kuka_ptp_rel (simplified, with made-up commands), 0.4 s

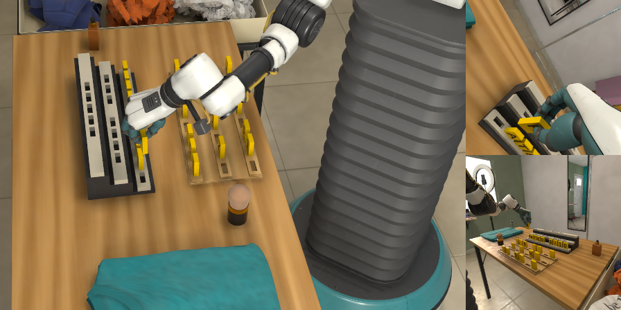R joints 31 9 60 -30 -73 35, 545 -423 154, -24 -26 -94, 75 -67 -1, 6, tips 15 36 124, 24 57 126, 6 57 125, -10 43 56, -22 41 51. Torso joints 448. Base. Camera 1541 267 1322, -64 -30 -71, -48 87 6

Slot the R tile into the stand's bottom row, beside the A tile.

PTP_REL {A1 3.17, A2 -0.77, A3 -9.71, A4 -3.06, A5 2.78, A6 7.33}
GRIP(0.0)
